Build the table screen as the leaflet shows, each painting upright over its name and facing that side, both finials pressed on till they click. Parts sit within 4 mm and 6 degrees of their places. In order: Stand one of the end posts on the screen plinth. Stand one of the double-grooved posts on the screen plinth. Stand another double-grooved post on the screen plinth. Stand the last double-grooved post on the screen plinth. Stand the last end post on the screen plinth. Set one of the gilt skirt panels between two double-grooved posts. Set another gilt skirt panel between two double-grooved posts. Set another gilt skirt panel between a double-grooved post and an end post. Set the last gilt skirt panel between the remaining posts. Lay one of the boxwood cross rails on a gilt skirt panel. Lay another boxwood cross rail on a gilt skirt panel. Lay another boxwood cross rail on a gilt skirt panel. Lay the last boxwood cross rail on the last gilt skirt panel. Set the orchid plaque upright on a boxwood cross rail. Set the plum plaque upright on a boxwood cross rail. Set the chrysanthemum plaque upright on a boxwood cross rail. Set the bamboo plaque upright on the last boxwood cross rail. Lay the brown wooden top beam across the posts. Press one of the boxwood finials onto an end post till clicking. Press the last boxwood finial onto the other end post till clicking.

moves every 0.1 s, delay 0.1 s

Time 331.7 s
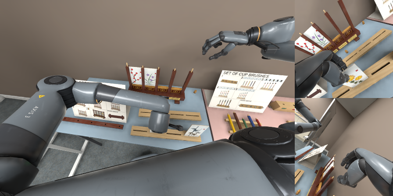C555 R575566363454588514417452528031t517523624i526570624m506570624r487540567e618521268 L516636305499599489492489401007t517466623i524442625m506444625r487460567e429560300 E488555

Lt500496500i499505500m500504500
Lt500499500i500501500m500501499
Lt501488496i500505497m500507496r500500499
Lt503475489i499511494m500513492r500500497
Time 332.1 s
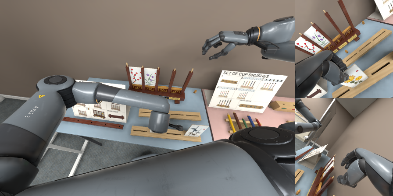C555 R575566363454588514417452528031t517523624i526570624m506570624r487540567e618521268 L516636305499599489492489401002t517465624i524446624m506446625r487460566e429560300 E488555

Lt504468484i499515492m500517490
Lr500500497
L500496500i499515493r500500497
L500492501m500517490r500500497
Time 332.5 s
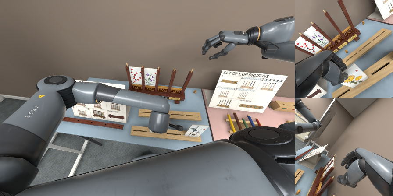C555 R574566363454588514417452528031t517523624i526570624m506570624r487540567e618521268 L516636305499599489492489401000t516462623i524447623m506447624r487460563e429560300 E488555

L500485501r500500497
L500478501e496492501
L500469501r500499497e496489501
L500462501
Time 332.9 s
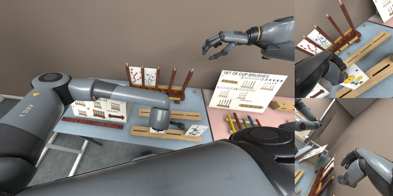C555 R574566363454588514417452528031t517523624i526570624m506570624r487540567e618521268 L516628306500599489492489401000t517462622i524446624m506447624r487460560e428557300 E488555

L500458500
L500459499r500499499
L500468499
L500479500
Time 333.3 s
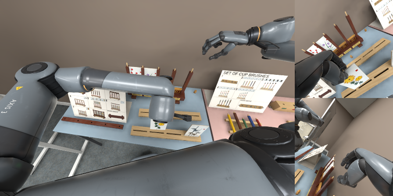C555 R574566363454588514417452528031t517523624i526570624m506570624r487540567e618521268 L516609306500599489492489401000t517462622i524446624m506447624r487458557e426548301 E488555

L500490500
hold
hold
B501500499
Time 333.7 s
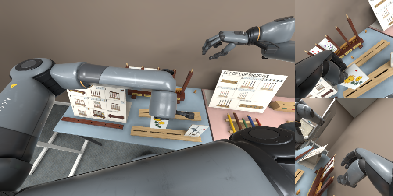C555 R574566363454588514417452528031t517523624i526570624m506570624r487540567e618521268 L516607306500599489492489401000t517462622i524446624m506447624r487458557e426546301 E488555

L500499500 B501500490
B500500474
R501500499 B500500456
B500500442
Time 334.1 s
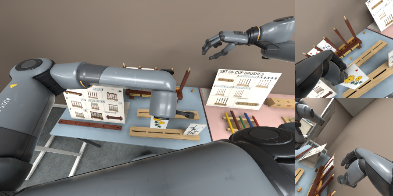C555 R575566363454588514417452528031t517523624i526570624m506570624r487540567e619521267 L516607306500599489492489401000t517462622i524446624m506447624r487458557e427546301 E488555

R504500498 B500500436
L502499499 B500500437
B500500443
B500500454
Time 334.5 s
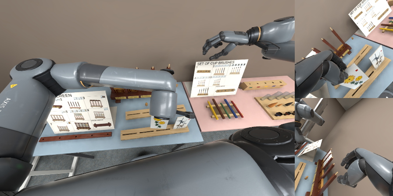C555 R575566363454588514417452528031t517523624i526570624m506570624r487540567e617521268 L516607306499599489492489401000t517462622i524446624m506447624r487458557e426546301 E488555

B500500470
L498500500
R497500501
hold
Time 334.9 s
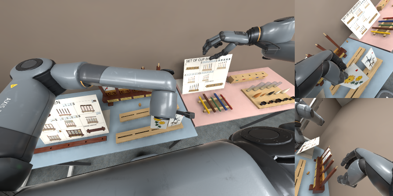C555 R575566363454588514417452528031t517523624i526570624m506570624r487540567e618521268 L516607306499599489492489401000t517462622i524446624m506447624r487458557e426546301 E488555

L498499500
hold
hold
hold
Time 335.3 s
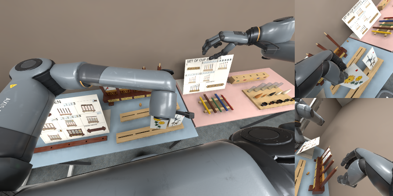C555 R574566363454588514417452528031t517523624i526570624m506570624r487540567e618521268 L516607306500599489492489401000t517462622i524446624m506447624r487458557e426546301 E488555

hold
hold
L499495506501498500500
L498490513503496500500
L497484523504494500500
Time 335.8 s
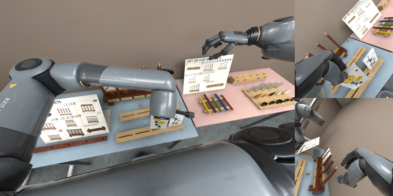C555 R574566363454588514417452528031t517523624i526570624m506570624r487540567e618521268 L516606308500600490494490401000t517462622i524446624m506447624r487458557e426545301 E488555

L496479531505492500500
L496474538505492500500t506471486m500517490r500499499
L495471542505494500500
L495471544503496500500
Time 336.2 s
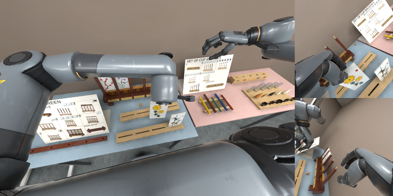C555 R574566363454588514417452528031t517523624i526570624m506570624r487540567e618521268 L514596323500600497505497400000t517462623i524446624m506448624r486457557e425539301 E488555

L495471544502498500500e499491499
L495471543
L495470543501499500500
L495470544502498500500
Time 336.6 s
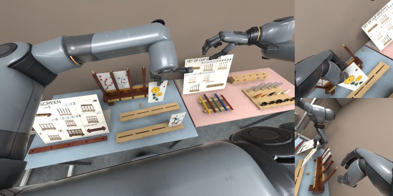C555 R574566363454588514417452528031t517523624i526570624m506570624r487540567e618521268 L511583342500600499508499400000t518462623i524446624m506448624r486457556e425534300 E488555

L494471544502498500500
L495471543502498500500
L496471543503497500500
L495471543
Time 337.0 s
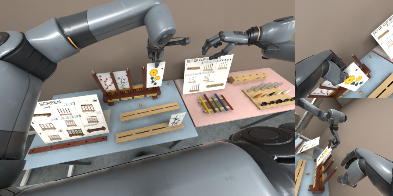C555 R574566363454588514417452528031t517523624i526570624m506570624r487540567e618521268 L509570362500600501511501401000t518462623i524446624m506448624r486457556e431529301 E488555

L496471543502498499500t503471485i499516493
L496472542
L496475540502499500500
L496484532
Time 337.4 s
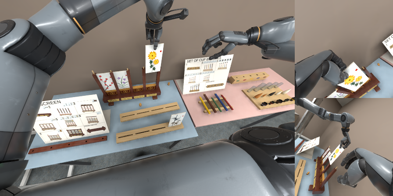C555 R574566363454588514417452528031t517523624i526570624m506570624r487540567e618521268 L507558381500600502514502401000t518462622i524446624m506448624r486457556e441525301 E488555

L498492523
L499499513
L499503505
hold
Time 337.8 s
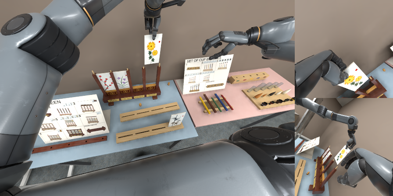C555 R574566363454588514417452528031t517523624i526570624m506570624r487540567e618521268 L506555390500600503514503401000t518462622i524446624m506448624r486457556e447524301 E488555

L499500500
hold
hold
hold
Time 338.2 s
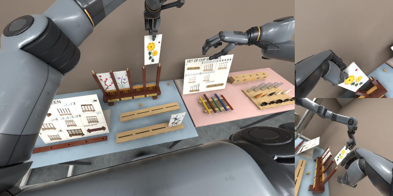C555 R574566363454588514417452528031t517523624i526570624m506570624r487540567e618521268 L506556390500600504514504401000t518462622i524446624m506448624r486457556e447525301 E488555

hold
hold
hold
hold
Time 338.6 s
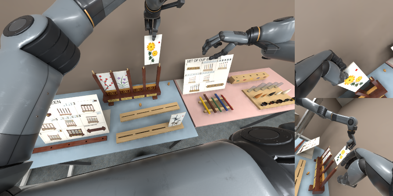C555 R574566363454588514417452528031t517523624i526570624m506570624r487540567e618521268 L506556390500600504514504401000t518462622i524446624m506448624r486457556e447525301 E488555

L500499499
hold
L499499499
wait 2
L499500499501502499500
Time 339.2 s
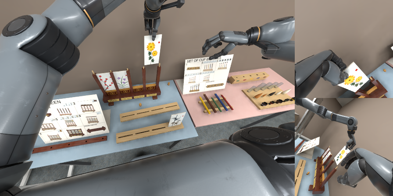C555 R574566363454588514417452528031t517523624i526570624m506570624r487540567e618521268 L505556390500600504514504401000t518462622i524446624m506448624r486457556e446525301 E488555

L497502499502505498500
L495504499503506496500
L493506499503505495500
L493508499502503496500e482513501
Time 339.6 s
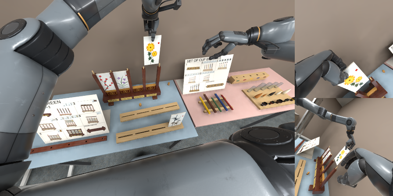C555 R574566363454588514417452528031t517523624i526570624m506570624r487540567e618521268 L504557390504600507508507401000t518462622i524446624m506448624r486457556e438528302 E488555

L495509498501501497500
L497507499500500498500
L498504500500500498500
hold
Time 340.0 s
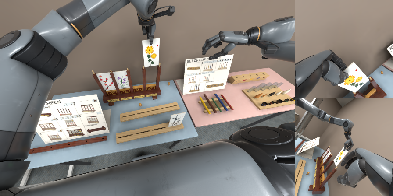C555 R574566363454588514417452528031t517523624i526570624m506570624r487540567e618521268 L502561390509599509506508401000t518462622i524446624m506448624r486457556e434531302 E488555

hold
hold
L500500499
L502503499
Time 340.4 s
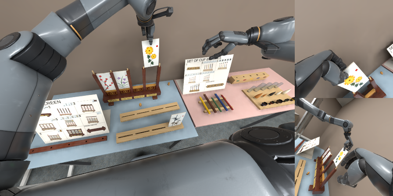C555 R574566363454588514417452528031t517523624i526570624m506570624r487540567e618521268 L502561390510599509506508401000t518462622i524446624m506448624r486457556e434531302 E488555

L502504500
L501504500501501500500
L500504500
L498503499500500500500t502471486
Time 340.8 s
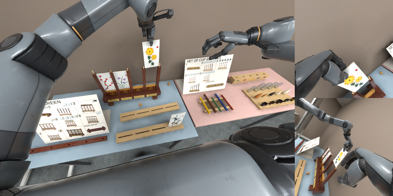C555 R574566363454588514417452528031t517523624i526570624m506570624r487540567e618521268 L503563390509599509505509401000t518462622i524446624m506448624r486457556e433533302 E488555

L496503499
L498503499
L501504500500500501500
L503504500500500502500
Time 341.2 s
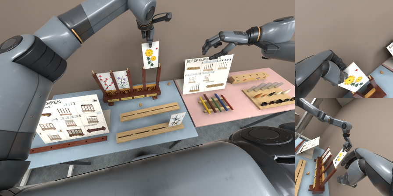C555 R574566363454588514417452528031t517523624i526570624m506570624r487540567e618521268 L502565390509599509506509401000t517462622i524446624m506448624r486457556e432533302 E488555

L504503500500500502500
L503502500500500502500
hold
hold
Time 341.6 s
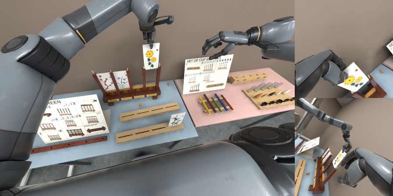C555 R574566363454588514417452528031t517523624i526570624m506570624r487540567e618521268 L503567390506599509505509401000t517462622i524446624m506448624r486457556e435533302 E488555

L501502499
L503506500500499501500
L504514501499499502500
L504522501499499503500
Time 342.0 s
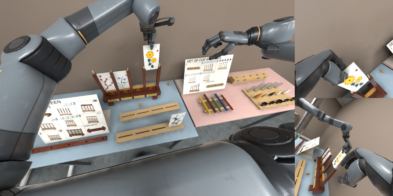C555 R575566363454588514417452528031t517523624i526570624m506570624r487540567e618521268 L504569390505599509506508401000t517462622i524446624m506448624r486457556e437534303 E488555

L502532500
L501538500
L500542500
L500543500
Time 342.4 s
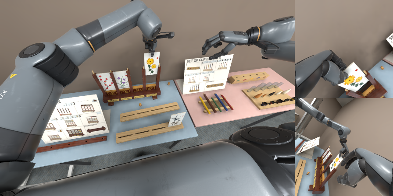C555 R574566363454588514417452528031t517523624i526570624m506570624r487540567e618521268 L505584391503600508507508401000t517462622i524446624m506448624r486457556e438541303 E488555

L500542499
L500538499
L500529500
L499521499t502478491i499513495m500512494
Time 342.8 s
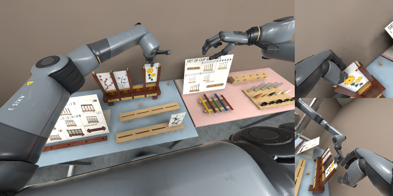C555 R574566363454588514417452528031t517523624i526570624m506570624r487540567e618521268 L505603391503600508507508401000t517462622i524446624m506448624r486457556e438548303 E488555

L500511499t501492497i500504498m500504498
L500504499t500501500i500499500m500499500
Lt500501500
L499501500t500501500i500498500m500498500
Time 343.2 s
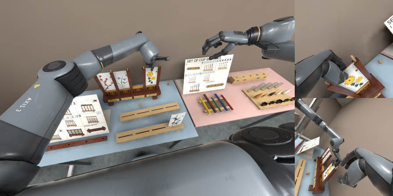C555 R574566363454588514417452528031t517523624i526570624m506570624r487540567e618521268 L505607391503600508507508401001t517463623i524445624m506447625r486457556e439549303 E488555

Lt500502500i500498500m500498500
Lt500505500i501494500m500492500r500501502
Lt499508500i501492500m500490500r500501505
Lt500506500r500501505
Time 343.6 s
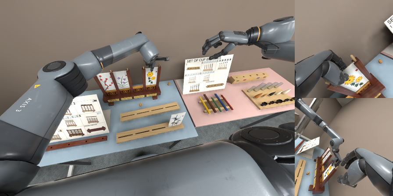C555 R574566363454588514417452528031t517523624i526570624m506570624r487540567e618521268 L505607391503600508507508401007t517466623i525442624m506444625r486457557e439549303 E488555

Lt500502500r500501505
L500496499r500501505
L499491499t500499501r500501504
L500486497r500501503
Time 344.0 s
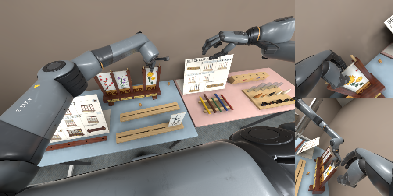C555 R574566363454588514417452528031t517523624i526570624m506570624r487540567e618521268 L505606390503600508507508401019t517471623i525435624m506435625r487459564e438548303 E488555

L502481493e495495500
L506483485r500500501
L511490475
L517500465499500500500t500504500i500496500m500496500
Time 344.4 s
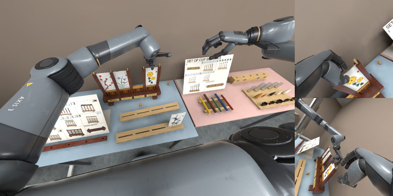C555 R574566363454588514417452528031t517523624i526570624m506570624r487540567e618521268 L506600387503600508507508401019t517471624i525435624m506435625r487460566e436546303 E488555

L522509458498499500500
L526515454497498501500
L528517455497498501500
L529517456497498500500e517509501
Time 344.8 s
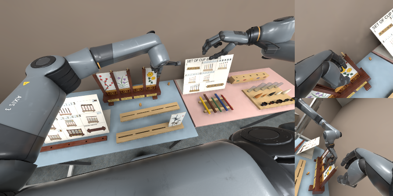C555 R575566364454588514417452528031t517523624i526570624m506570624r487540567e618521268 L517604367502600506509506401026t517474624i525431624m506432625r487460566e437546303 E488555

L529518455496498500500
L528518455496497500500
L527518455496497500500
L527518455496497500500
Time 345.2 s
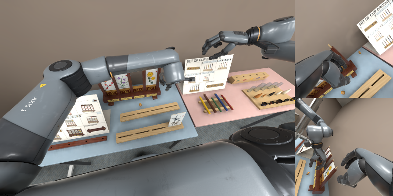C555 R574566363454588514417452528031t517523624i526570624m506570624r487540567e618521268 L530612347503600501513501401027t517475624i526431624m506431625r487460566e446550303 E488555

L526519455495496501500e526514496
L525518457494496501500e526512495
L523517461494496500500e529501495
L518514468494496500500e525491496
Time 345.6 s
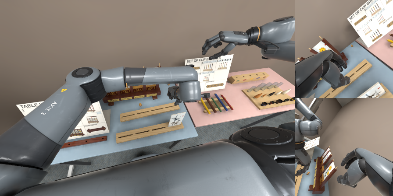C555 R574566363454588514417452528031t517523624i526570624m506570624r487540567e618521268 L542620328502600494519493402027t517475624i526431624m506431625r487460566e459554301 E488555

L512509478495497500500e517491497
L507505488497498500500
hold
hold
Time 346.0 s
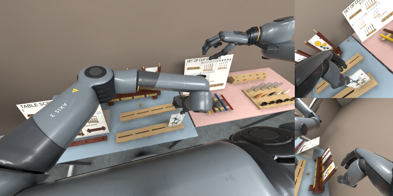C555 R574566364454588514417452528031t517523624i526570624m506570624r487540567e618521268 L547624319503599488523488403027t517475624i526431624m506431625r487460566e464552300 E488555

hold
hold
hold
hold
hold
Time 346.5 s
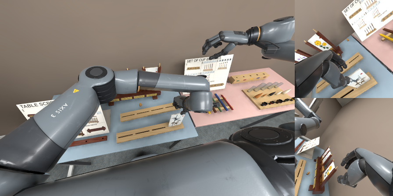C555 R574566363454588514417452528031t517523624i526570624m506570624r487540567e618521268 L547624319503599488523488403027t517475624i526431624m506431625r487460566e464552300 E488555

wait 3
L500500500
hold
hold
L500504500
L500509499
L501515498
L501519498501499500500t500495500i500502500m500503500
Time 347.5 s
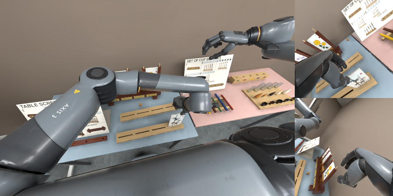C555 R574566363454588514417452528031t517523624i526570624m506570624r487540567e618521268 L547626319503599488522488403027t517475624i526431624m506431625r487460566e464553300 E488555

L501519498t500493500i500504500m500505500
L501516498m500505500
L499512499t500494500i500504500m500505500
L499507499t500495500i500504500m500505500
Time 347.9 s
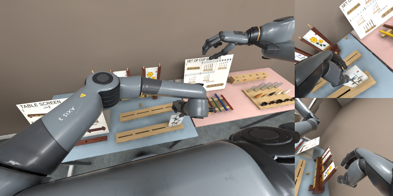C555 R574566363454588514417452528031t517523624i526570624m506570624r487540567e618521268 L547634318503599489523488403016t517468624i525435624m506436625r487460566e466557299 E488555

L500503499t500495500i500504500m500505500
Lt500495500i500504500m500505500
Lt500495500i500504500m500505500
Lt500494500i500504500m500505500
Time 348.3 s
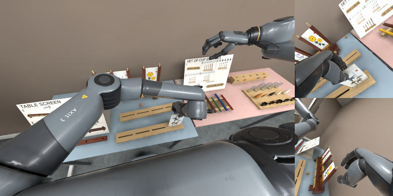C555 R574566363454588514417452528031t517523624i526570624m506570624r487540567e618521268 L547636318503599489523488403006t517463624i525440624m506442625r487460566e467557298 E488555

Lt500499499i500504500m500501499
Lt500500499i500505500m500500499
Li500505500
Lt501491498i500502499m500504499
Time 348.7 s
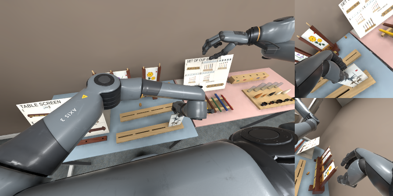C555 R574566363454588514417452528031t517523624i526570624m506570624r487540567e618521268 L547636318503599489523488403003t517463624i524444625m506443625r487460566e467557298 E488555

Lt503477492i499507497m500510496r500500498
Lt505466484i499513493m500515492r500500497
L500497500t505465482i499516492m500517491
L499494501r500500497
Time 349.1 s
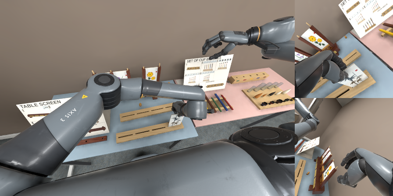C555 R574566363454588514417452528031t517523624i526570624m506570624r487540567e618521268 L547636318503599489523488403000t517460624i524444625m506444625r487460565e467557298 E488555

L499490501r500500497
L500486501i499516493
L500481501m500517490r500500497
L499480501
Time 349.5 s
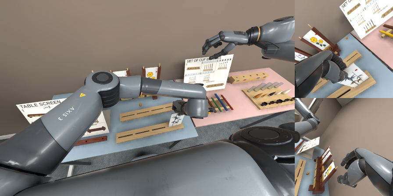C555 R574566363454588514417452528031t517523624i526570624m506570624r487540567e618521268 L547631319503599489523488403000t516459623i524444624m506444625r487460561e466554299 E488555

L499483501
L500487500t506467483r500499498e497498501
L500493500
hold
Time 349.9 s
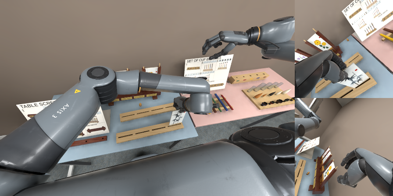C555 R574566363454588514417452528031t517523624i526570624m506570624r487540567e618521268 L547625319503599489523489403000t516459623i524444624m506444624r487459559e465552300 E488555

Lr500499498
hold
L499499500
L495495504
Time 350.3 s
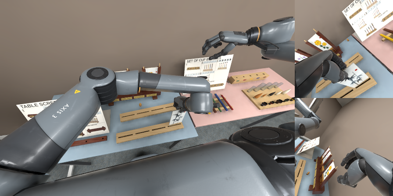C555 R574566363454588514417452528031t517523624i526570624m506570624r487540567e618521268 L547624319503599489523488403000t516459623i524444624m506444624r487458557e465552300 E488555

L490490509
L482482517e484480506
L476476523e477474507
L471471528e471478507
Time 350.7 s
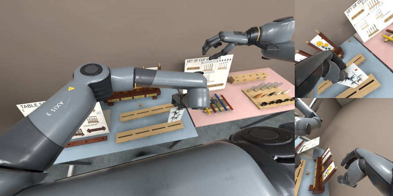C555 R574566363454588514417452528031t517523624i526570624m506570624r487540567e618521268 L541619325503599489523489403000t516459623i524444624m506444624r486458556e457545302 E488555

L469468530501501500500
L468467531
L468466531501501501500
L468467530501501501500
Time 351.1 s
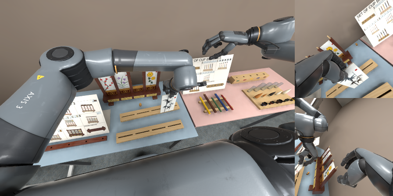C555 R574566363454588514417452528031t517523624i526570624m506570624r487540567e618521268 L527605338503599490522490403000t517459623i524444624m506444624r486458556e443537303 E488555

L469467530501502500500
L469467531502502500500
L468467531
L468467531502501500500
